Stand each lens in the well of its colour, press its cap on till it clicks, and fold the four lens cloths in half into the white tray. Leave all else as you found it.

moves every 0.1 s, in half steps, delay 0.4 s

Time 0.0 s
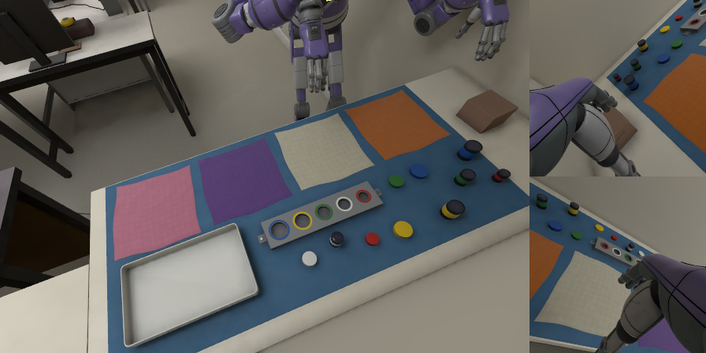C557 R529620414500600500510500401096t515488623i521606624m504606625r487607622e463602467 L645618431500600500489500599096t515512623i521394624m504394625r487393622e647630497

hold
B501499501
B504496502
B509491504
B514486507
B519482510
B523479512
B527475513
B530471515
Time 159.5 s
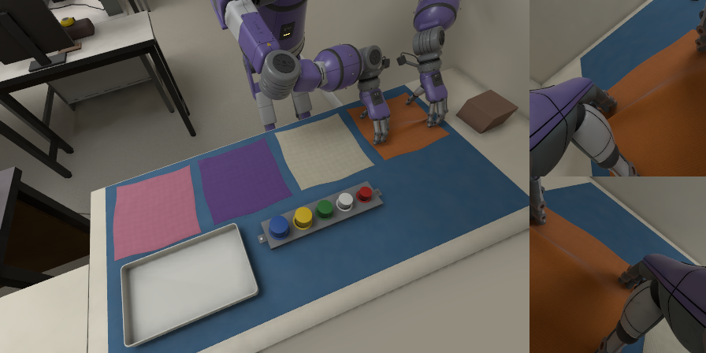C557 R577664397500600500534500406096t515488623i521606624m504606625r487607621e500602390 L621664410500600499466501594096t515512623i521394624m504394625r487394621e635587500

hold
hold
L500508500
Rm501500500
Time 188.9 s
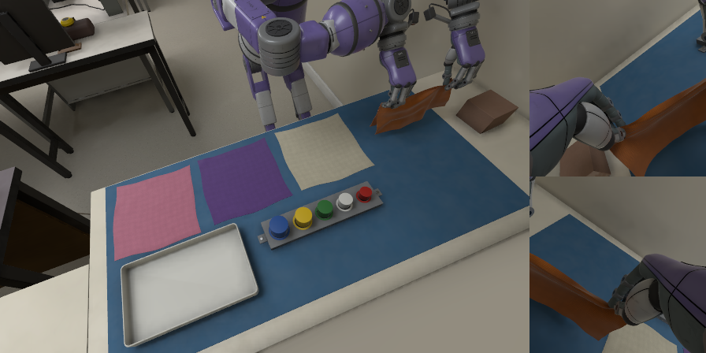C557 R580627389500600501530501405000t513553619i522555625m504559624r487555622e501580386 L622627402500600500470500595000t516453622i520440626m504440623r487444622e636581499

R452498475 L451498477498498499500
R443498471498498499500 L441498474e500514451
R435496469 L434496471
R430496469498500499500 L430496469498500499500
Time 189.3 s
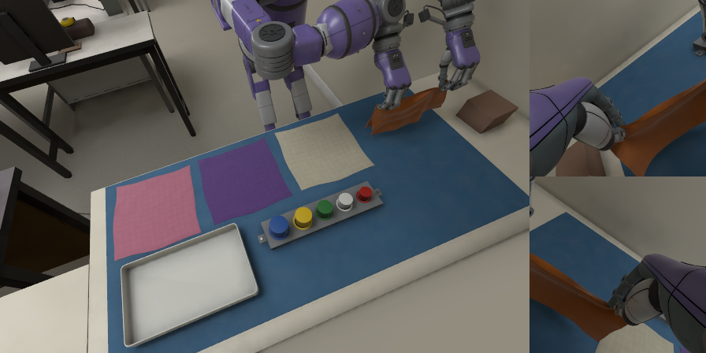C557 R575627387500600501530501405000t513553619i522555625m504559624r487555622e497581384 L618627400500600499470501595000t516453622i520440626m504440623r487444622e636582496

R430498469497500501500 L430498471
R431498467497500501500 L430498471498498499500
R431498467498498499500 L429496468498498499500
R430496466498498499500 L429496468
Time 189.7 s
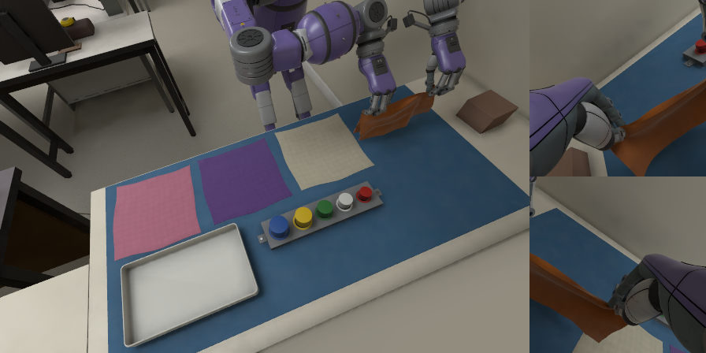C557 R564626382501600499531499405000t513553619i522555625m504559624r487555622e484581380 L606626395501600498469502595000t516453622i520440626m504440623r487444622e636586486

R429498468 L430498469498500499500e475512426
R430496469497500501500 L432498470e470508426
R432498470 L432496470496500498500e466508426
R433498468498500499500 L430498471
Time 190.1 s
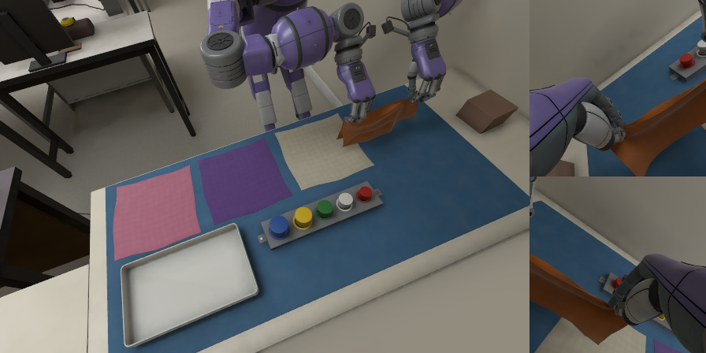C557 R549626375501600497532497405000t513553619i522555625m504559624r487555622e468580378 L592626389501600497468504595000t516453622i520440626m504440623r487445622e633591471

R431496467498498499500 L430496471498498499500
R431496467498498499500 L430496469497498501500
R435496469 L434498471
R440498472498500499500 L441498474498500499500
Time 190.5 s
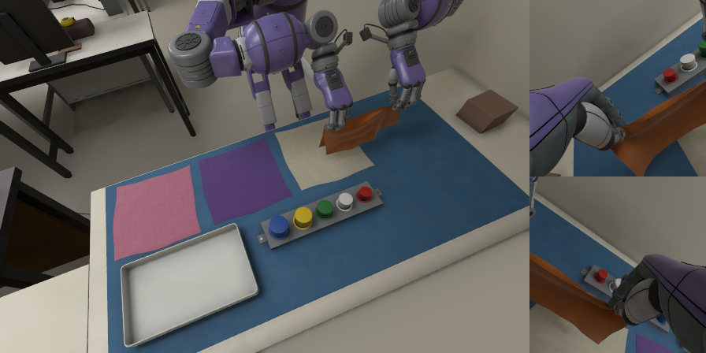C557 R535625369501600496532495405000t513553619i522555625m504559624r487555622e451579380 L577625383502600495468505595000t516453622i520440626m504440623r487445622e626593456

R447498475 L447498477
R456500480497500501500 L457498483498498499500e467496463
R467498485 L467498485
R476500490498500499500 L476498490498500499500
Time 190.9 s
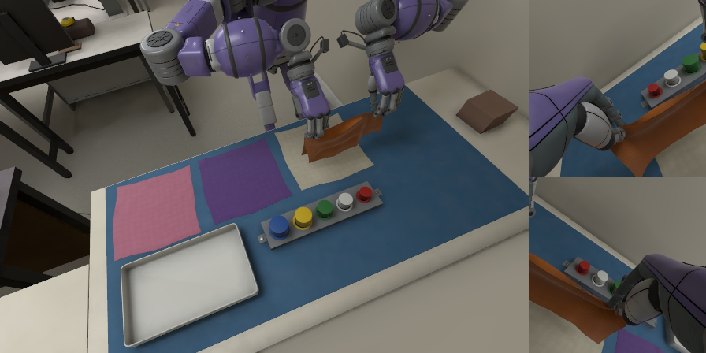C557 R521625362502600495533494406000t513553619i522555625m504559624r487555622e435579385 L563625377502600494467506594000t516453622i520440626m504440623r487445622e617596442

R484500492 L484500492
R491500495
hold
hold
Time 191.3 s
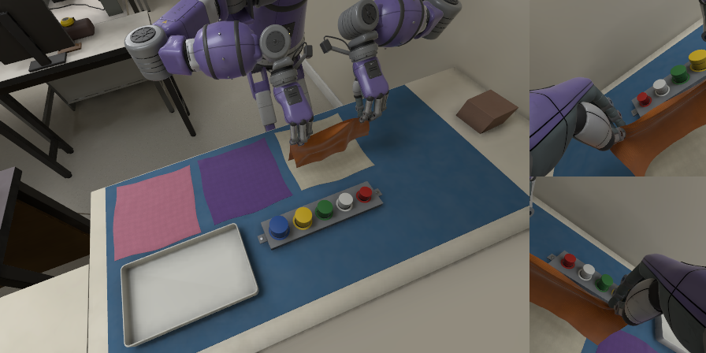C557 R511624358502600493533493406000t513553619i522555625m504559624r487555622e426579390 L553624373503600493466507594000t516453622i520440626m504440623r487445622e609595434

hold
hold
B500499500
B500497500
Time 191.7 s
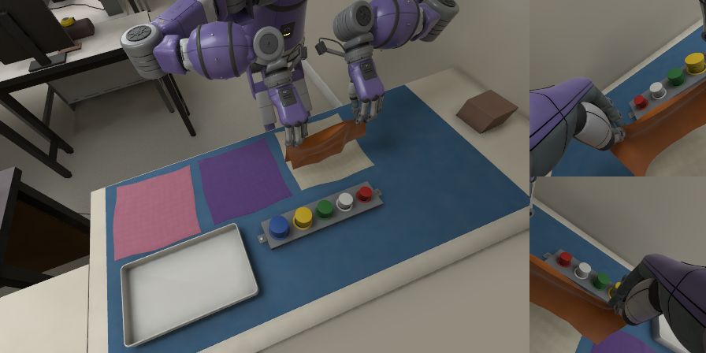C557 R509624357503600493533492406000t513553619i522555625m504559624r487555622e424579392 L551624372503600493467508594000t516453622i520440626m504440623r487445622e608596432

B500494500
B501491500
B501488500
L498500499 B501485500
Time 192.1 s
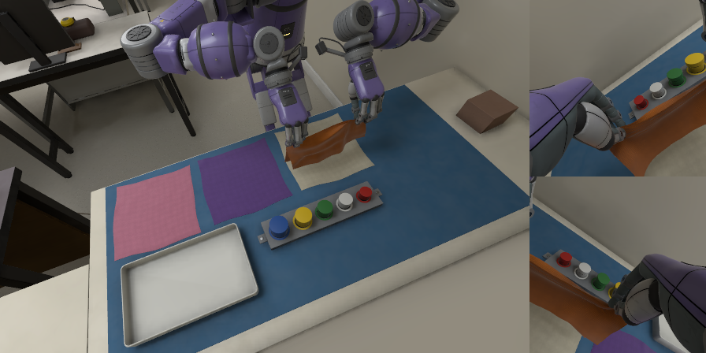C557 R509624357503600493533492406000t513553619i522555625m504559624r487555622e424579392 L551624372503600493467508594000t516453622i520440626m504440623r487445622e608596432

B501482500
B501479499
B501477499
B501474499
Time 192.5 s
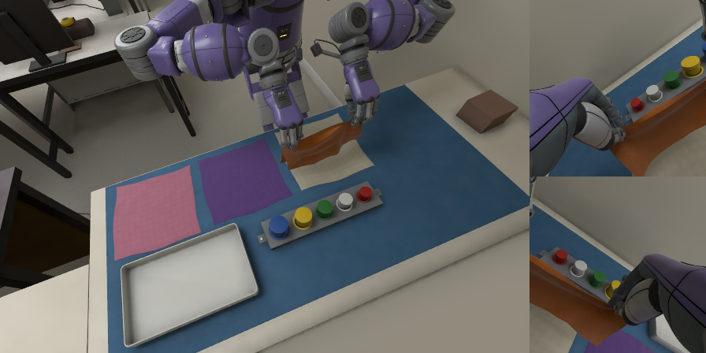C557 R505624355503600493533492406000t513553619i522555625m504559624r487555622e421579390 L547624370503600493467508594000t516453622i520440626m504440623r487445622e605596431

B501472500
B501470500
B502468500
B502466499
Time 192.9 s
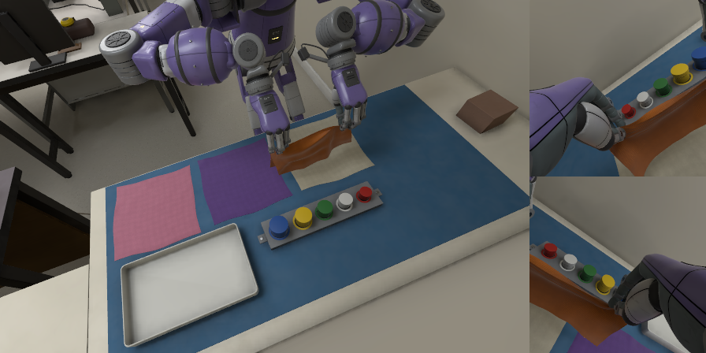C557 R498624353503600493533492406000t513553619i522555625m504559624r487555622e413579387 L540624368503600493467508594000t516453622i520440626m504440623r487445622e597596427

B502464499
B502463500
B502461500
B502461499
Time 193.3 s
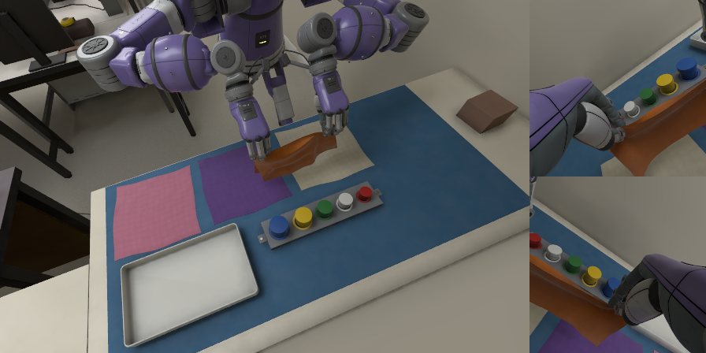C557 R485624347503600493533492406000t513553619i522555625m504559624r487555622e401579382 L527624362503600492467508594000t516453622i520440626m504440623r487445622e585596423

B502460499
B502460499
B502459500
B502458500
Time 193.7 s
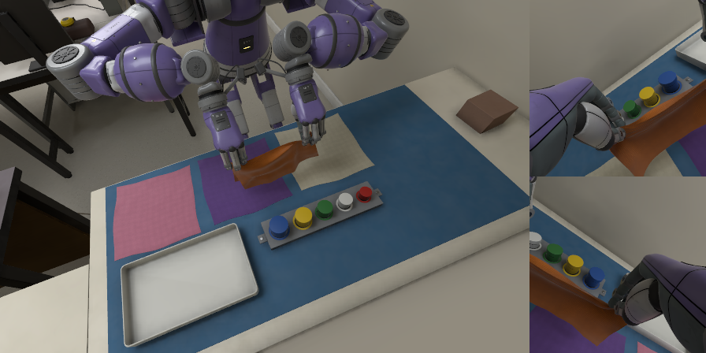C557 R470624341503600493533492406000t513553619i522555625m504559624r487555622e387579377 L512624356503600493467508594000t516453622i520440626m504440623r487445622e571596416

B502458500
B502458499
B502458499
B502458499
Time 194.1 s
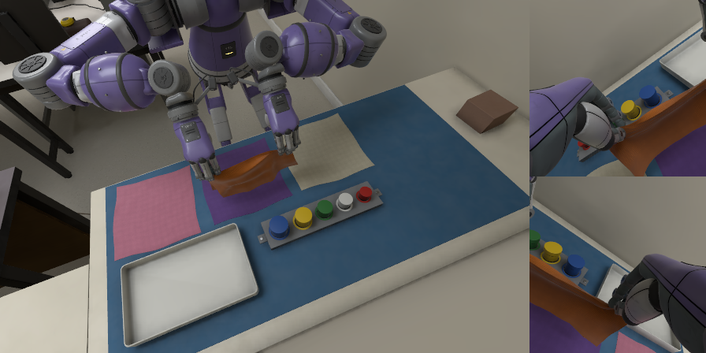C557 R455624335503600493533492406000t513553619i522555625m504559624r487555622e371579370 L497624349503600492467508594000t516453622i520440626m504440623r487445622e555596410

B502461499
B502462499
B502462500
B502464500
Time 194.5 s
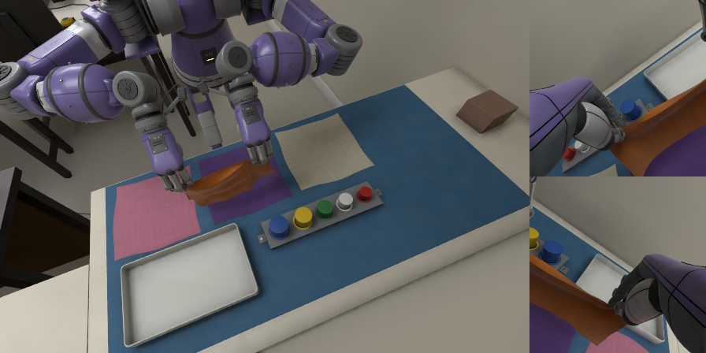C557 R438624328503600493532492406000t513553619i522555625m504559624r487555622e355579364 L480624343503600492467508594000t516453622i520440626m504440623r487445622e539596403

B502466500
B502467499
B502469499
B501471499
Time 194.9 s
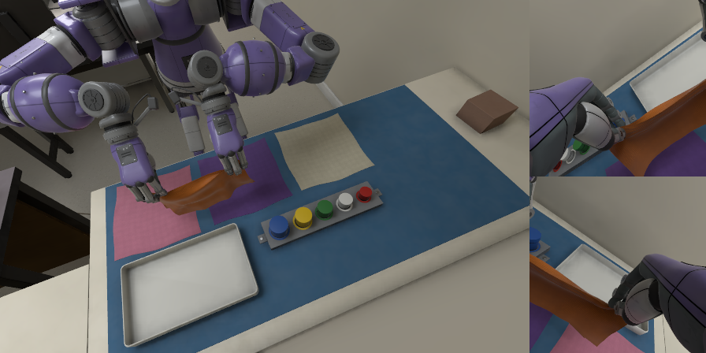C557 R423624322503600493532492406000t513553619i522555625m504559624r487555622e340579358 L465624337503600493467508594000t516453622i520440626m504440623r487445622e524596397

B501474500
B501476500
B501479500
B501482500
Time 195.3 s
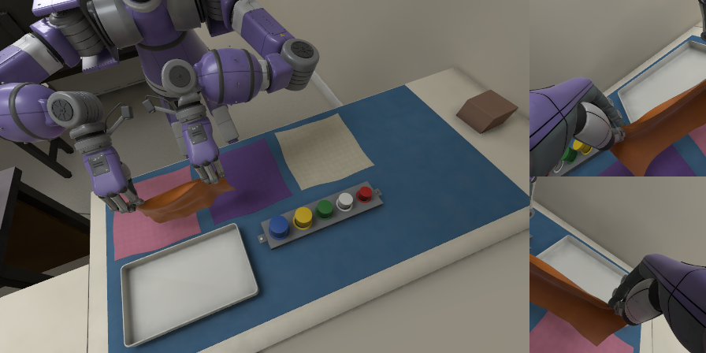C557 R410624317503600493532492406000t513553619i522555625m504559624r487555622e327579353 L452624331503600493468508594000t516453622i520440626m504440623r487445622e511596391

B501485500
B501487500
B500490499
B500493500
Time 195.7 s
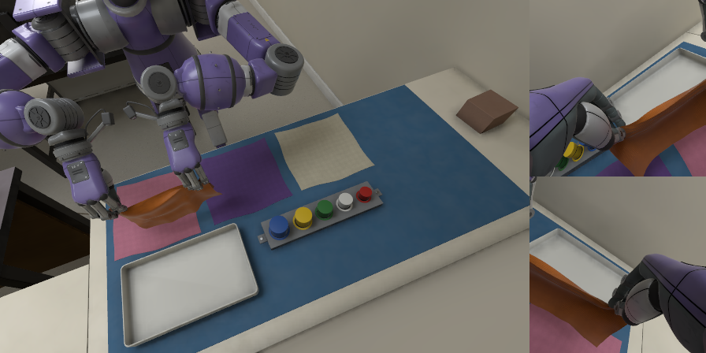C557 R403624314503600493532492406000t513553619i522555625m504559624r487555622e317579349 L445624328503600493468508594000t516453622i520440626m504440623r487445622e502596387

B500496500
hold
hold
hold
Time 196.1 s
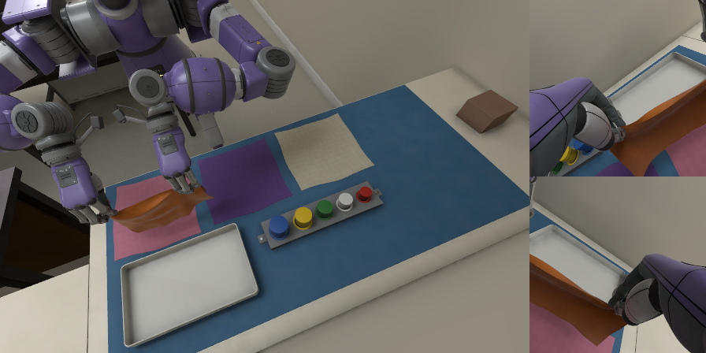C557 R397624311503600493532492406000t513553619i522555625m504559624r487555622e312579347 L439624326503600493468508594000t516453622i520440626m504440623r487445622e497596385

hold
hold
hold
hold
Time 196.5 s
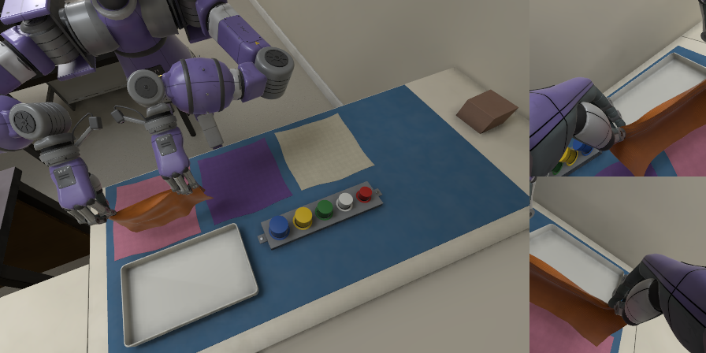C557 R397624311503600493532492406000t513553619i522555625m504559624r487555622e311579347 L439624326503600493468508594000t516453622i520440626m504440623r487445622e496596385

hold
hold
R502502496 L502502496
R504502493 L504502493
R506504488 L506504488
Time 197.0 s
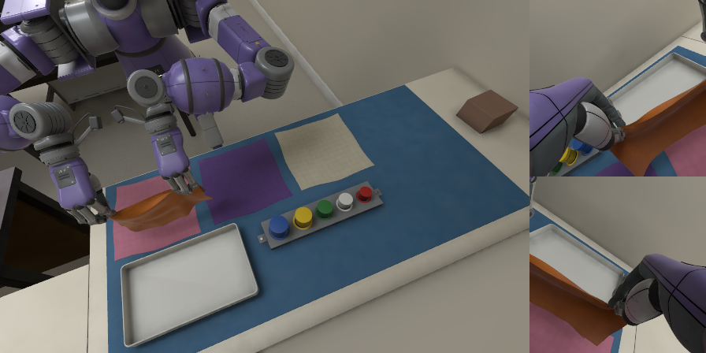C557 R396624311503600493532492406000t513553619i522555625m504559624r487555622e311579347 L438624326503600492468508594000t516453622i520440626m504440623r487445622e496596385

R508504484 L508504484
R510506480 L512506481
R512508477 L514508478
R515510471 L515510471
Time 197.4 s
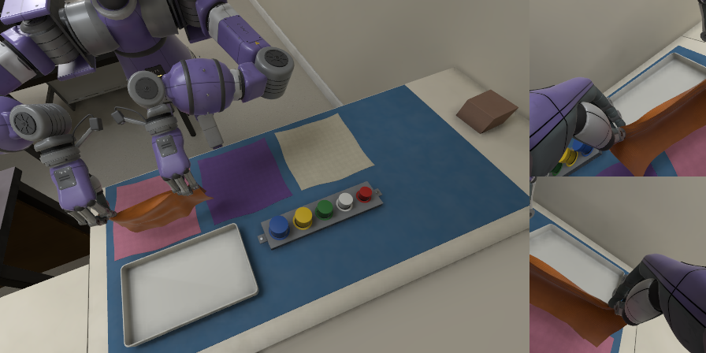C557 R397624310503600493532492406000t513553619i522555625m504559624r487555622e312579346 L439625325503600493468508594000t516453622i520440626m504440623r487445622e496596385

R516510468 L516510468
R517510466 L517510466
R517510466498500499500 L519510467
R517510466 L519510467
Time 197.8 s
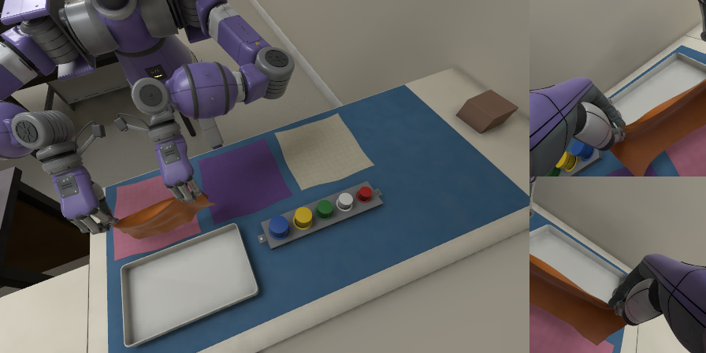C557 R399626306503600493532492406000t513553619i522555625m504559624r487555622e314579345 L441626321503600493468508594000t516453622i520440626m504440623r487445622e496596385

R517512466 L517512466498500499500
R517512466 L516514468e497496496
R515514467 L516514468
R516514468 L516514468
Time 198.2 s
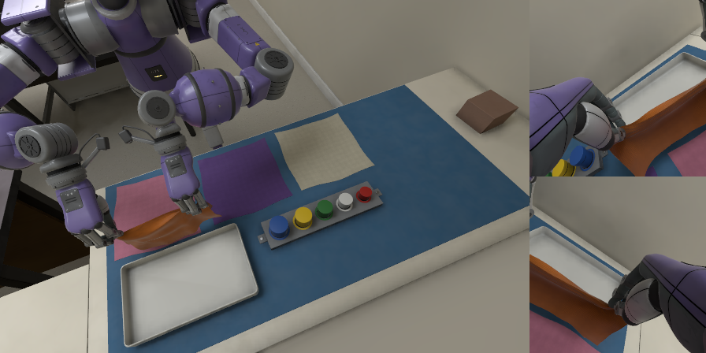C557 R402628300503600493532492406000t513553619i522555625m504559624r487555622e318581343 L444628314503600493468508594000t516453622i520440626m504440623r487445622e496596385

R515516467 L515516470
R515518467 L515518470
R514520469 L514520469497498501500
R513522471498498499500 L514522469
